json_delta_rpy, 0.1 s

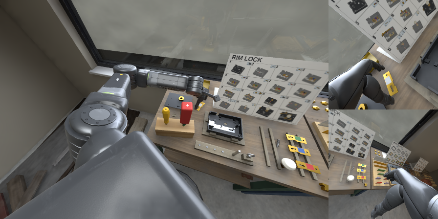R 409 -327 337, 0 0 -100, 100 0 0, 96, tips 15 -12 123, 21 106 124, 4 106 125, -13 107 122, -28 104 102. L 508 254 34, 0 0 -100, -99 -13 0, 86, tips 15 4 124, 23 -95 127, 6 -98 125, -10 -40 66, -21 -39 60. Base. Head 49 51. Camera 76 57 558, 36 48 -80, 75 -66 -5

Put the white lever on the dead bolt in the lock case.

{"left": {"position": {"x": -0.2, "y": -0.2, "z": -2.0}, "grip": 0.71, "thumb": {"thumb_x": 0.5, "thumb_y": -6.2, "thumb_z": 0.6}, "index": {"index_x": 0.0, "index_y": 3.3, "index_z": 0.9}, "middle": {"middle_x": 0.0, "middle_y": 3.3, "middle_z": 0.0}, "ring": {"ring_x": 0.0, "ring_y": 0.0, "ring_z": -1.0}, "little": {"little_x": 0.5, "little_y": 0.0, "little_z": -1.1}}}
